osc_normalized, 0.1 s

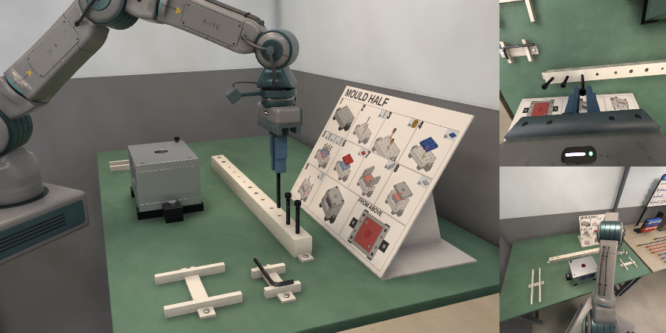R 268 -585 994, 0 0 -100, 65 76 0, 12. Base. Camera -532 -1006 1263, 82 50 -29, 51 -86 -3

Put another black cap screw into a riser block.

[0.006, 0.082, 0.100, 0.000, 0.000, 0.000, 1.00, 0.000, 0.000, 0.000]
